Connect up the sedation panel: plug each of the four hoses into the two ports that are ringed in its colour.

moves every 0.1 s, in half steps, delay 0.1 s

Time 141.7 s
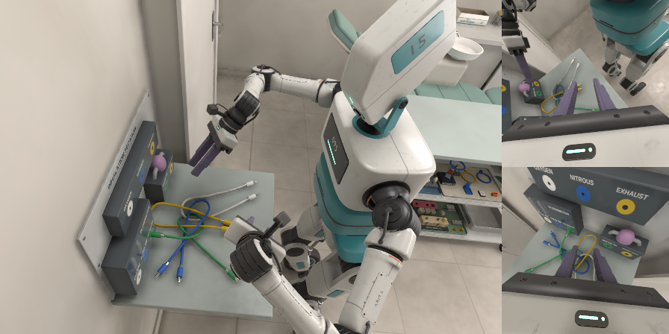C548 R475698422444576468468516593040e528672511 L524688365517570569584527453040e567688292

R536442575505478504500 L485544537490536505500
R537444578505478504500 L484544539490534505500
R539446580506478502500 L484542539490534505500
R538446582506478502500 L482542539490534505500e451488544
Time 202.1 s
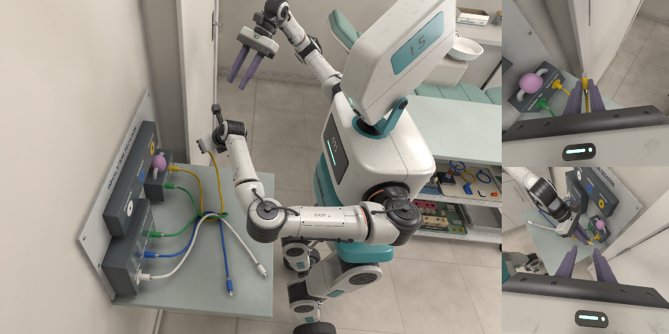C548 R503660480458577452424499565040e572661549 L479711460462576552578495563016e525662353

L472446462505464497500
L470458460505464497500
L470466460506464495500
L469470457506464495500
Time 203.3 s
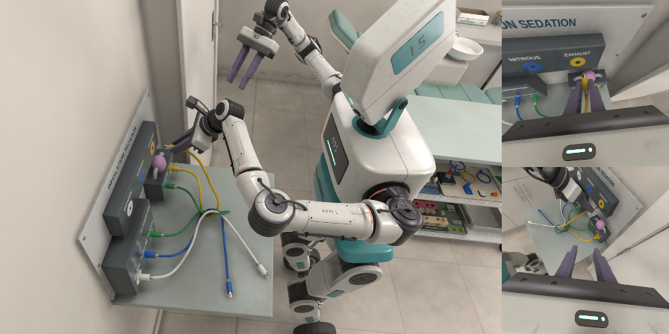C548 R503660481458577452424499565040e572661549 L458691433437575520510482598016e526650349

L480500498
L489500501
L496500501
hold
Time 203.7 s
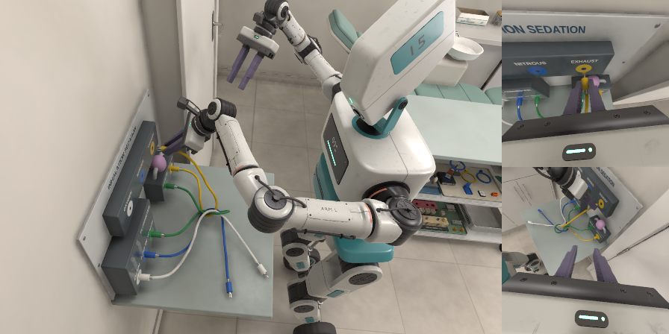C548 R503660481458577452424499565040e572661549 L453691432437576518505482598016e526650352

hold
L492498500
L485500502
L480500503502500501500
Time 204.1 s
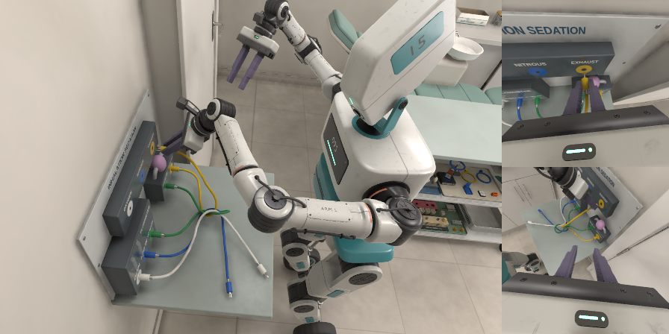C548 R503660481458577452424499565040e572661549 L452691432437576518505482598016e526650352

L479498500
L478498498
L474498496501498504500
L467496492500496506500
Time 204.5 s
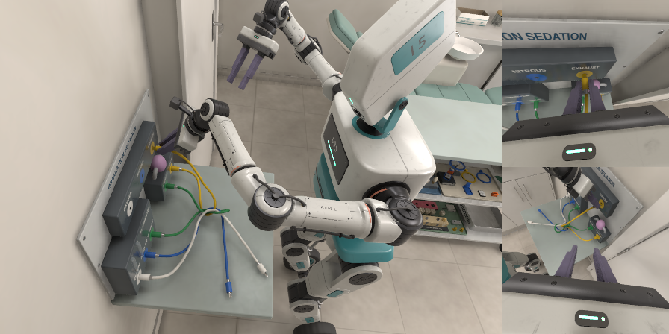C548 R504660480458577452424499565040e572661549 L448691432438576519506481598016e526651354

L466496490500494506500
L458494487
L453494484502494509500
R492504500501500498500 L455494484
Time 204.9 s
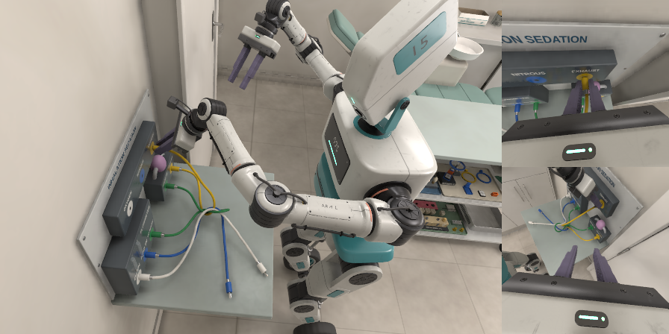C548 R504660481457577452424499565040e572661549 L447691432438576519506481598016e526651356

R494502498
L470496489499494510500
L481496492500496508500
L497498497499500504500
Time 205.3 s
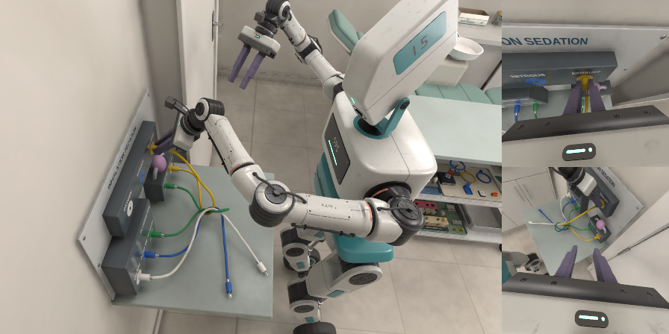C548 R504660480458577452424499565040e572661549 L446691432438576519505480598016e526651356

L506498502498502501500
L510500503
hold
hold
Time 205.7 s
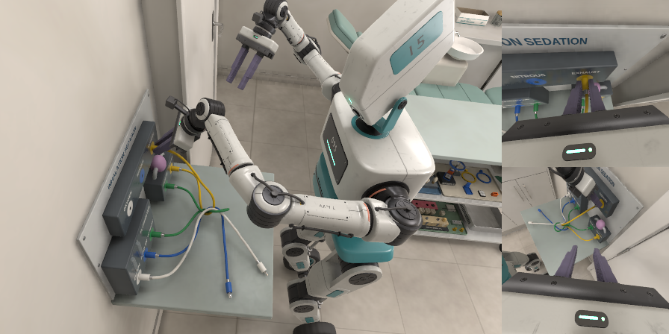C548 R503660480458577452424500565040e571661549 L446692432437576518506481598016e525651355

L502498501500500500500
hold
hold
hold
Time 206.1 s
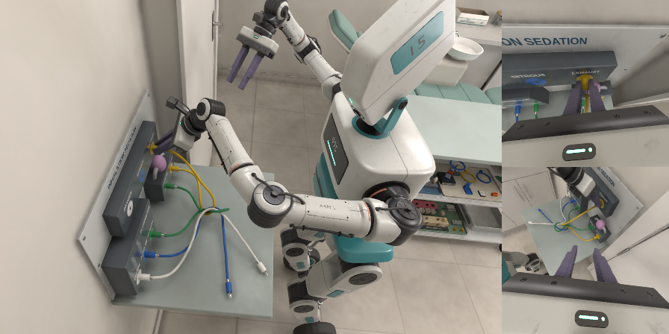C548 R503660480458577452424500565040e571661549 L446692432437575518506481598016e526651355

L500498500
hold
hold
hold
L500498500500500500524
L500500500
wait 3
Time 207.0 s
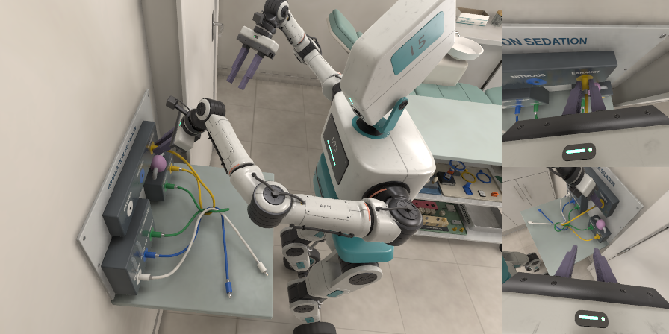C548 R503660480458577452424499565040e572661549 L446691432437575518506481598029e526651355

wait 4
R499502498
R498506491500498500500
R502516473500494500500 L506498500
R502528451502490501500 L512494502
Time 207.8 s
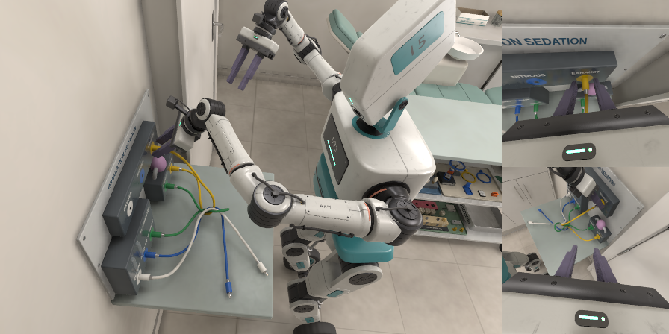C548 R503661480458577452424500565040e571661549 L446692432437575518506481598040e526651355

R502540432502486501500 L520484497501502498500
R502550417500484500500 L526474489
R502554409501482498500 L535464475498504499500
R505552406502480499500 L543460461498508501500
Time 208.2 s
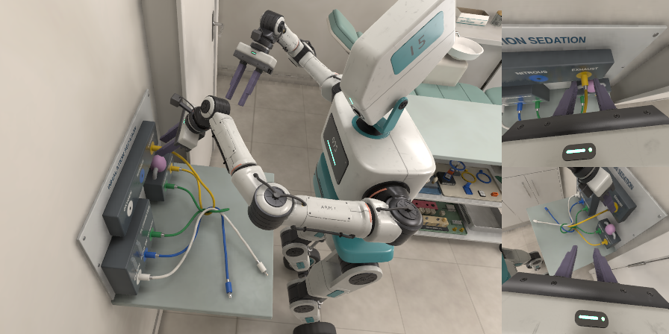C548 R504670465463578449418499557040e565664546 L450688431438576519507481598040e526649352

R505554406502480501500 L549462442498512501500
R503554407500482500500 L551466426496514501500
R503554407500482500500 L552468417494518500500
R505554407500482500500 L554468416496520501500
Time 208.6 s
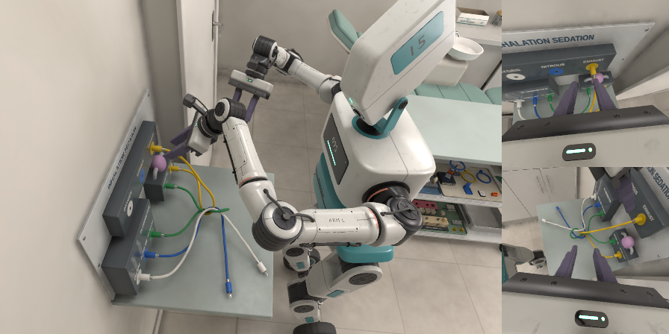C548 R504682445472579445410499545040e551670538 L460680419438575522515484597040e529646336

R505554407502482501500 L555470414496518501500
R502554409502482501500 L553470414494518500500
R502554409500480500500 L553470414494520500500
R503552407500482500500 L555470412494520500500
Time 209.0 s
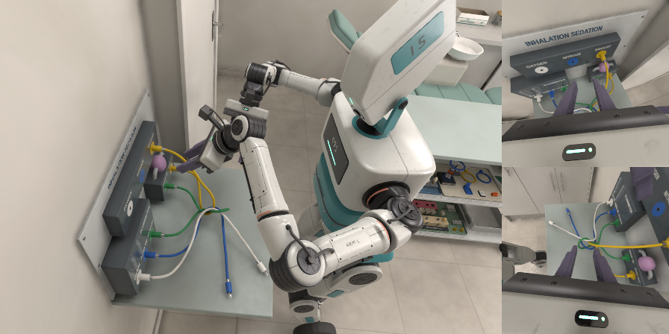C548 R505694424480580443405498531040e539677525 L472673401440575528529488595040e538646315

R505548407502482501500 L555474412494520500500
R505546407502482501500 L556478410496520501500
R503548407500482500500 L556484410496518501500
R503548405500482500500 L556486410494518500500e584512435
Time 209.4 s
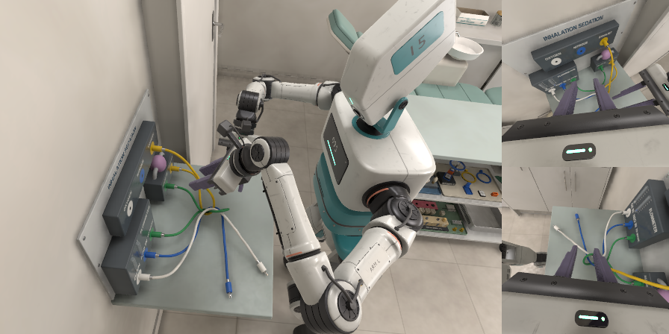C548 R506705403489580441401499517040e530683509 L485667381444575534543492590040e552648297

R503548405500482500500 L556486410494520500500
R503548407502482501500 L557486408496520501500
R503546407502482501500 L557488408496520501500
R503546407500482500500 L556488410494518500500
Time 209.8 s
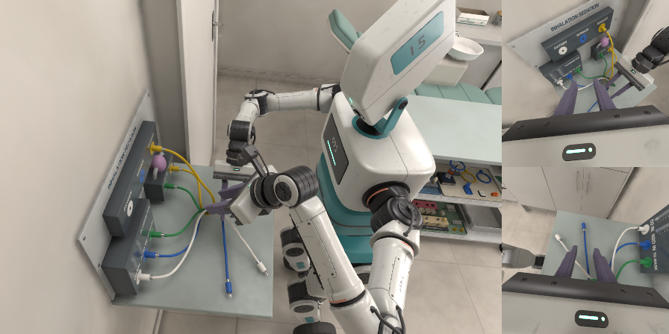C548 R507716382498581441400499502040e525687490 L497663361448576539556496583040e571652284

R502546409500482500500 L551488419494516500500
R502546409500482500500 L543490432496514501500
R502546417500484500500 L529494450498512499500
R500548429500488500500 L517498472
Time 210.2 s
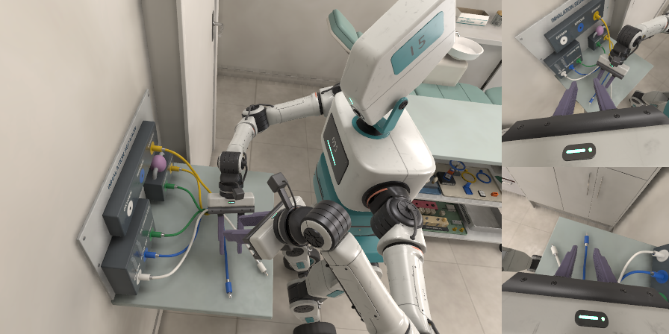C548 R508727361507582443401500488040e524688470 L508661343452577543566500575040e588655279

R498544451500492500500 L506498487498502499500
R499538475499496502500
R499526489 L499500502
R497516497500500500500
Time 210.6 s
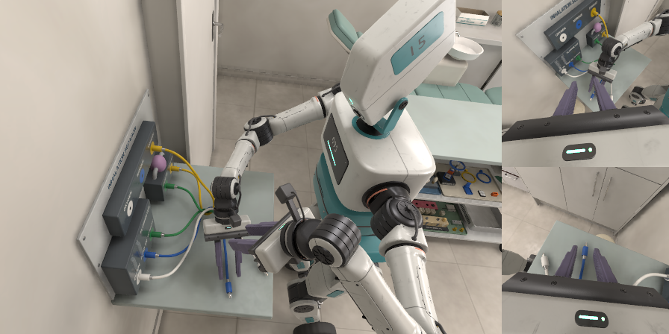C548 R508736350511582444402500480040e526690458 L511660339453577544568500573040e591655278

R498506499
hold
hold
R500502500
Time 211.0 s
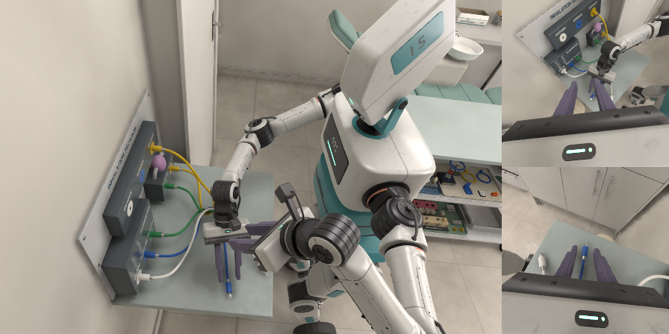C548 R508739349511582444402500480040e527691457 L511660340453577543568500573040e591655278

R499512496498500499500
R500526492496502499500
R501538490494502498500
R501544490
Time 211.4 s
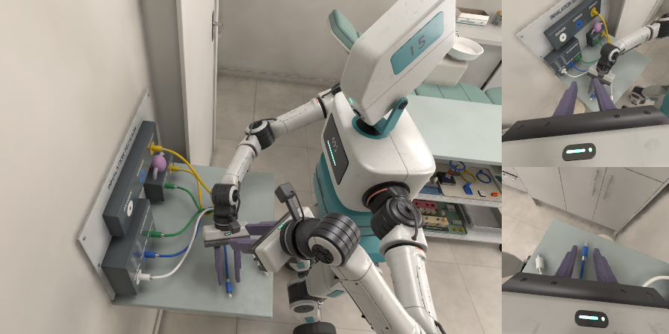C548 R508743348511581442402500481040e528692457 L511660340453577543568500573040e591655278

R500536494498500499500
R501522498
R500510500
hold
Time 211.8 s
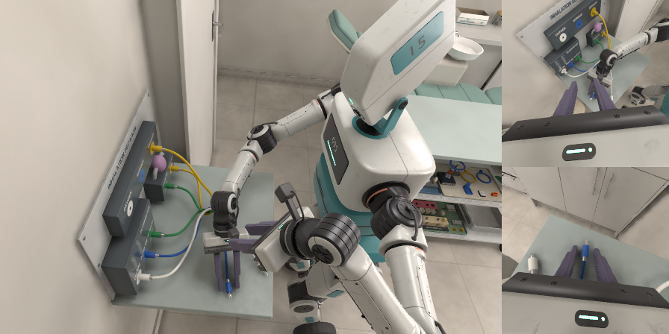C548 R508749347512580441402500481040e530696456 L511660340453577543568500573040e591655278

hold
R500500500500500500460
hold
hold
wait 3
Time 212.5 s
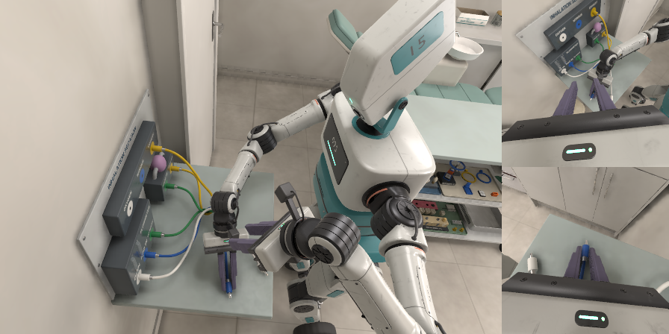C548 R508749347512580441402500481017e530696456 L511660340453577543568500573040e591655278

hold
hold
R500494500
R500486500
R495470503498504499500
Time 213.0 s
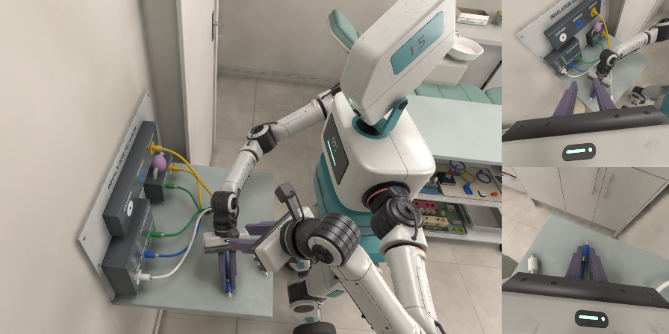C548 R508748347512580441402500481017e530696456 L511660340453577543568500573040e591655278

R491452508498510499500
R482434518498518499500
R474420524496524499500
R469414528497530497500
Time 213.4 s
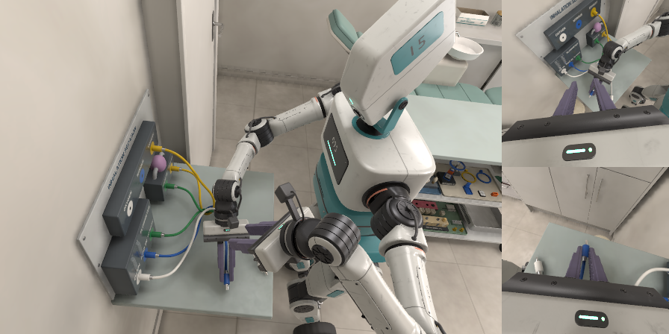C548 R505737350505579439400500491017e527693460 L511660340453577543568500573040e591655278

R466410531497534497500
R464410535495536496500
R463412535495536496500
R463420535495536496500
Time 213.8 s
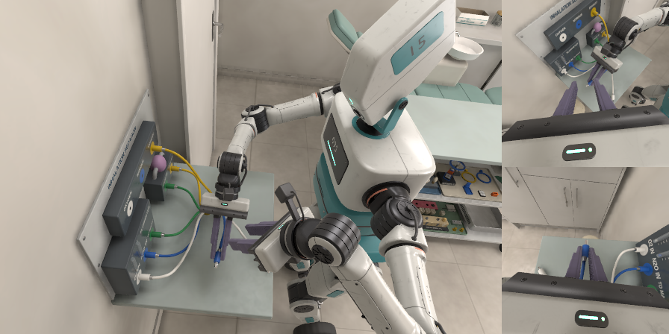C548 R497717357490577436402502518017e523686469 L511660340453577543568500573040e591655278

R464428535497536497500e492476519
R464442535497536497500e495482517
R462458537495536496500
R464470537495536496500
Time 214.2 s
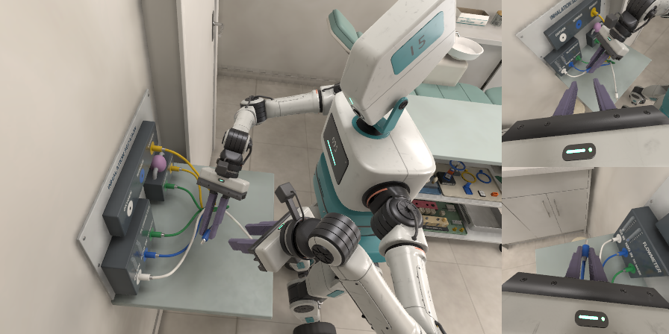C548 R489702365475575438410506544017e521680474 L511660340453577543568500573040e591655278

R464478537496538499500
R464480537496538499500
R464480537497536497500
R463478539497538497500
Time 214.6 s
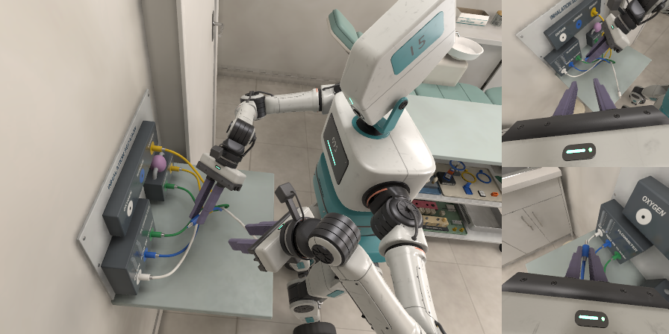C548 R481697373459573445426509567017e521678478 L511660340453577543568500573040e591655278

R465480540497538497500
R465482540495536496500
R465482542495536496500
R465486542497538497500
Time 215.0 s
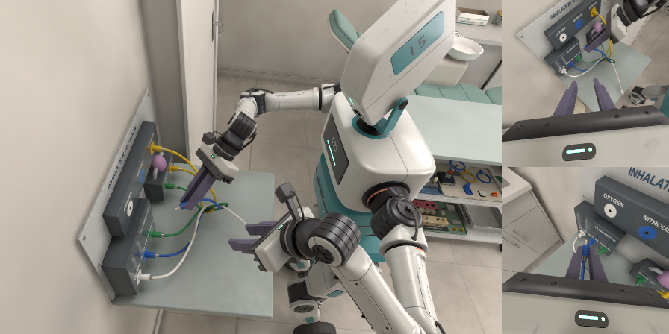C548 R473693382447572455448514584017e520676479 L511660340453577543568500573040e591655278

R464492544497538497500
R464496544497538497500
R464498544496538499500
R464500544496536499500
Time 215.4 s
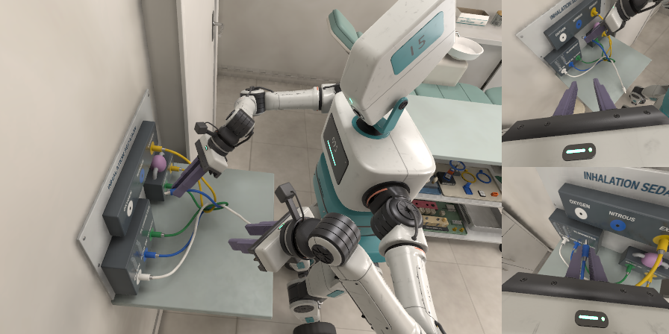C548 R465691392437572470475518595017e520674479 L511660340453577543568500573040e591655278

R464502544497536497500
R463500539497532497500
R463500533496526499500
R464500523498516499500
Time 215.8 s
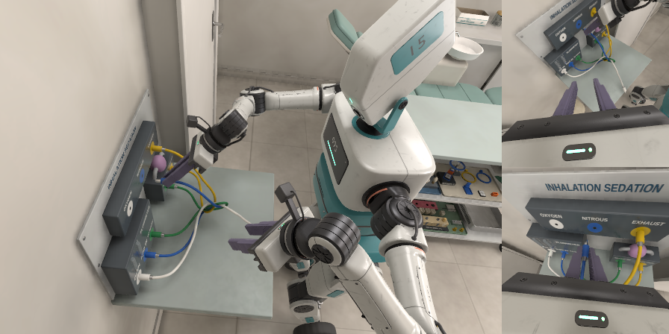C548 R457691401433572484500521598017e519673478 L511660340453577543568500573040e591655278

R467500513498508499500
R478500504
R489500501
R496498501500500500500
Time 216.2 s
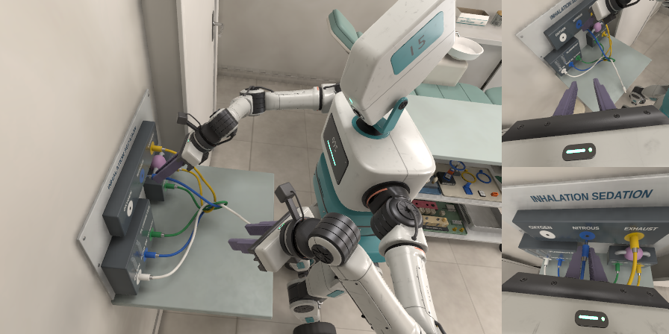C548 R451692403432572487506522597017e519673477 L511660340453577543568500573040e591655278

hold
hold
hold
R494500500
R487502500
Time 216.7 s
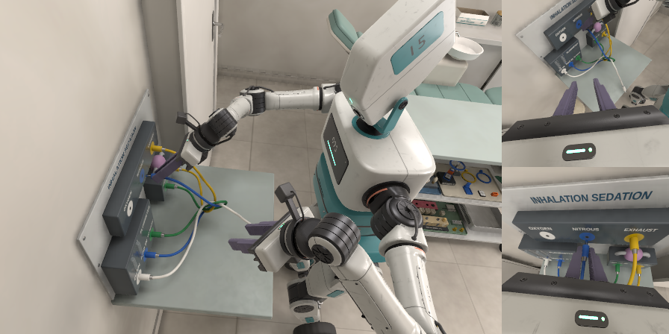C548 R450691403432572488506522597017e519672477 L511660340453577543568500573040e591655278

R482500503
R480500503
R478500504499502502500
R475498507
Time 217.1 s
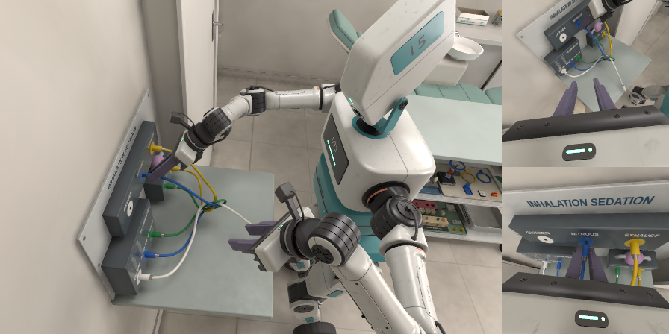C548 R447692403432573487506522597017e519672476 L511660340453577543568500573040e591655278

R470498510501504504500
R469500514
R464500516500506506500
R459500519
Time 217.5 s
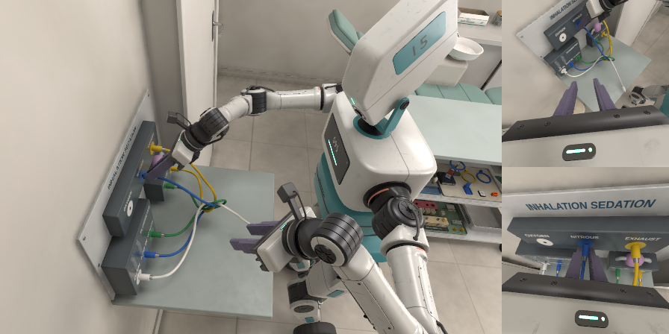C548 R445692403432573488506522597017e519671475 L511660339453577543568500573040e591655278

R459500519
R468500517
R477500514
R487498509501502504500
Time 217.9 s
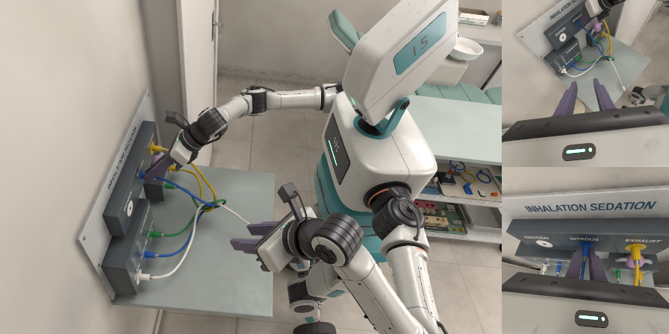C548 R444692404432572488506523597017e519671475 L511660339453577543568500573040e591655278

R499498502502500501500
R509496498501498498500
R511496497
hold
